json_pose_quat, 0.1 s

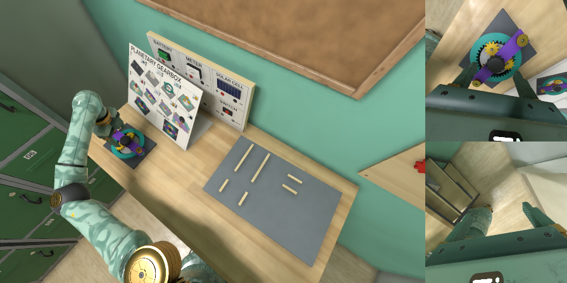R 505 -404 187, 0 0 -100, 0 -100 0, 110. L 83 754 101, 0 0 -100, 53 85 0, 80. Camera 275 229 776, 18 41 -89, 88 -46 -4
{"right": {"position": [0.505, -0.404, 0.187], "rotation": [0.001, 1.000, 0.000, 0.000], "gripper": 0.110}, "left": {"position": [0.083, 0.754, 0.101], "rotation": [0.001, 0.274, 0.962, -0.001], "gripper": 0.080}}

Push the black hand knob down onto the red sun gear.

{"left": {"position": [0.079, 0.756, 0.136], "rotation": [0.001, 0.274, 0.962, -0.002]}}
